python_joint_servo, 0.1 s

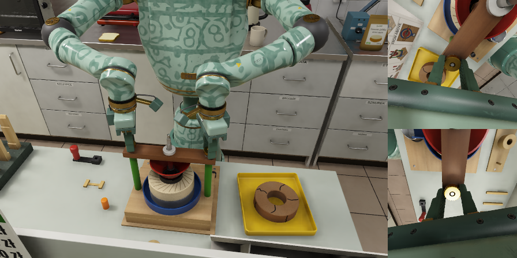R joints 78 25 -86 83 110 -105 -15, 501 -117 247, 0 0 -100, 96 27 0, 28. L joints 86 22 -98 81 114 -94 20, 501 103 246, 0 -1 -100, -92 -38 0, 28. Torso joints 466. Base. Camera 1104 134 790, -78 -10 -62, -12 99 0
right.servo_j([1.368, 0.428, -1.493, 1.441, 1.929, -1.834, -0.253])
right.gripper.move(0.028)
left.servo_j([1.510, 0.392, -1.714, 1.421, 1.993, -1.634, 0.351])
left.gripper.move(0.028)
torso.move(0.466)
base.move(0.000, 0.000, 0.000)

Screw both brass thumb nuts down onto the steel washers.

right.servo_j([1.369, 0.428, -1.498, 1.441, 1.929, -1.830, -0.220])
right.gripper.move(0.001)
left.servo_j([1.507, 0.391, -1.708, 1.417, 1.994, -1.640, 0.316])
left.gripper.move(0.000)
